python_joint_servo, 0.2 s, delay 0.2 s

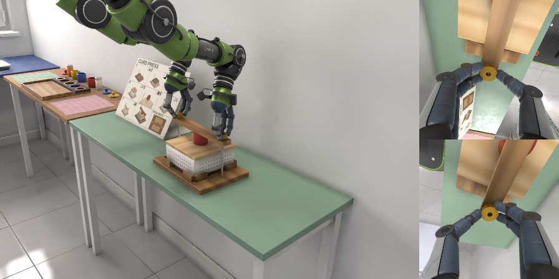R joints -12 43 31 -10 -108 -15, 629 -123 181, 8 2 -100, 89 46 8, 21, tips 0 -20 145, 12 17 146, -12 19 146. L joints -9 43 31 10 -108 16, 630 122 181, 8 0 -100, -99 -13 -8, 20, tips 0 20 145, 12 -18 146, -12 -17 146. Torso joints 824. Base. Camera -99 -971 631, 57 72 -39, 78 -62 1
right.servo_j([-0.208, 0.758, 0.541, -0.175, -1.891, -0.268])
right.gripper.move(0.021)
right.move_thumb(0.000, -0.020, 0.145)
right.move_index(0.012, 0.017, 0.146)
right.move_middle(-0.012, 0.019, 0.146)
left.servo_j([-0.149, 0.758, 0.542, 0.177, -1.889, 0.279])
left.gripper.move(0.020)
left.move_thumb(0.000, 0.020, 0.145)
left.move_index(0.012, -0.018, 0.146)
left.move_middle(-0.012, -0.017, 0.146)
torso.move(0.824)
base.move(0.000, 0.000, 0.000)

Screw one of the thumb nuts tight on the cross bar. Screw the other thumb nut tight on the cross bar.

right.servo_j([-0.105, 0.738, 0.574, 0.417, -1.822, 0.685])
right.gripper.move(0.006)
right.move_thumb(0.000, -0.013, 0.142)
right.move_index(0.012, 0.013, 0.145)
right.move_middle(-0.012, 0.012, 0.144)
left.servo_j([-0.248, 0.730, 0.587, -0.411, -1.828, -0.678])
left.gripper.move(0.006)
left.move_thumb(0.000, 0.013, 0.143)
left.move_index(0.012, -0.012, 0.144)
left.move_middle(-0.012, -0.013, 0.145)
